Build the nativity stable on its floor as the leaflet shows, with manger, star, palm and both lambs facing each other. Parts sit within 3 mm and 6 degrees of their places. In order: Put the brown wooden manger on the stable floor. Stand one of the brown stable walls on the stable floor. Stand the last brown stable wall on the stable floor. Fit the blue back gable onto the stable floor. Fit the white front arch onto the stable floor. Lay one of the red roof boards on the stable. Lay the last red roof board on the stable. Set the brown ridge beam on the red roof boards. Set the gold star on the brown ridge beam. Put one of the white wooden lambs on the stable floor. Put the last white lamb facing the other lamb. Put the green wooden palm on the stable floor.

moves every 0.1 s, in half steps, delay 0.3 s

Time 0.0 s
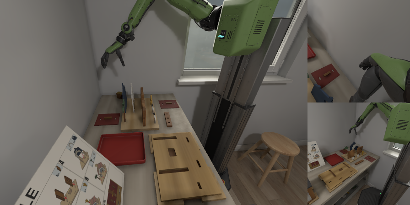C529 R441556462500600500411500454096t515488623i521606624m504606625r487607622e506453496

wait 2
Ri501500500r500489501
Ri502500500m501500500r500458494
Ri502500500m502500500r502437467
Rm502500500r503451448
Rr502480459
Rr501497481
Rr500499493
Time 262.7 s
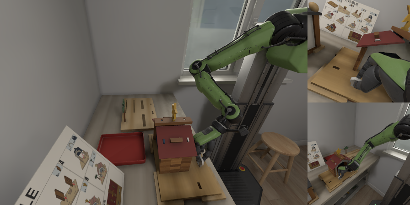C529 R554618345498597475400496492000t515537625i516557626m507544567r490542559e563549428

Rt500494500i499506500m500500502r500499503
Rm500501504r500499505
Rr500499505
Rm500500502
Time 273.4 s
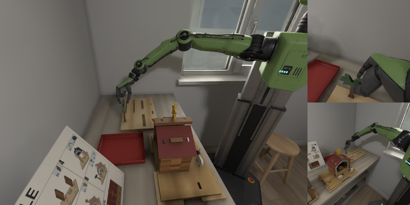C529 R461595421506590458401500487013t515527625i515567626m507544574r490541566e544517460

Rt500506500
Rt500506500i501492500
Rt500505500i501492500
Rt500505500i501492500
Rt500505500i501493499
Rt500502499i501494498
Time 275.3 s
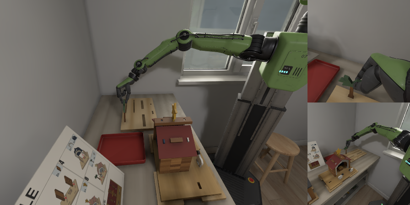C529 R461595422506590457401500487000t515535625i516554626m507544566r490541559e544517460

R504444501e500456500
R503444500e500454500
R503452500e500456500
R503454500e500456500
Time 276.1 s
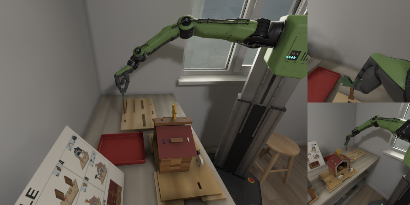C529 R460576422506590457401500487000t515535625i516554626m507544565r490542558e544498460

R497500500
hold
hold
B498500503
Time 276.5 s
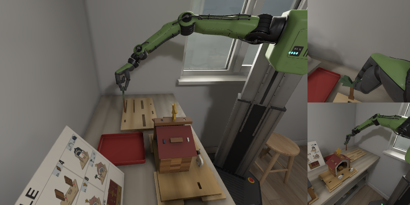C529 R461575422506590458401500487000t515535625i516554626m507544565r490542558e544497460

B491500516
B481499534
R504496498 B472499550
B466498558
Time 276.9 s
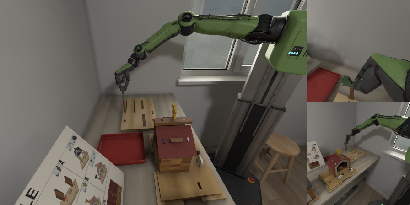C529 R461575419506590458401500485000t515535625i516554626m507544565r490542558e544497460

R503496500 B464498561
B467498557
B475499544
B484499528
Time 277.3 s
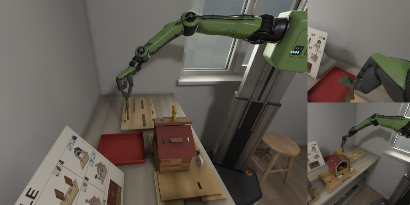C529 R472575397513590459405500469000t515535625i516554626m507544565r490542558e546496450

R498502499
R499502502
hold
hold
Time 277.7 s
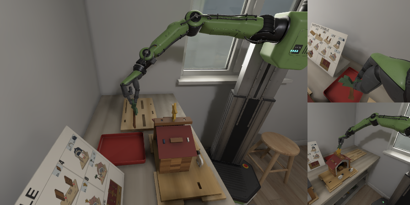C529 R479575386517590461408500460000t515535625i516554626m507544565r490542558e548496445

hold
hold
hold
hold
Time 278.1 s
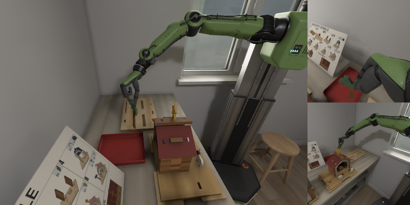C529 R478575386517590461408500461000t515535625i516554626m507544565r490542558e548497446

R512490460496498512500
R523480424490496522500
R536468408486496527500
R545462413484498529500
R556456422482500529500
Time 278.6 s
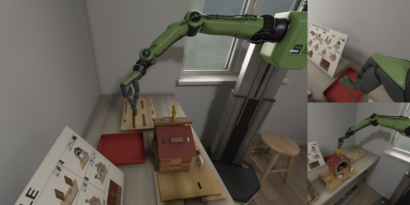C529 R480574381512590459409494460000t515535625i516554626m507544565r490542558e548495446

R564454431479502526500
R571452441475504524500
R577450447475508521500
R580458449474510513500
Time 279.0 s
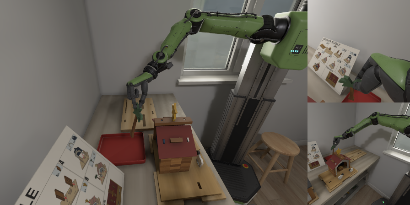C529 R489565362494585448413470461000t515535625i516554626m507544565r490542558e548496451

R578470445475512505500t502508498i501493498
R575490440478514498500
R571506434485514490500
R568526432492514481500
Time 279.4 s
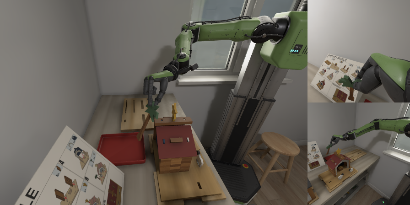C529 R505555350480573435415454474000t515535625i516554626m507544565r490542558e552519458

R567540433502514476500
R565556442509512474500
R563566454513508472500
R560574464517506473500
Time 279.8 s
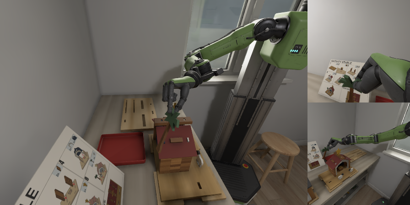C529 R520558337479570432409461487000t516535625i516555626m507544565r490542558e566552443

R558576473520506472500
R556576481523506472500
R553570489522504476500
R543556494518502481500
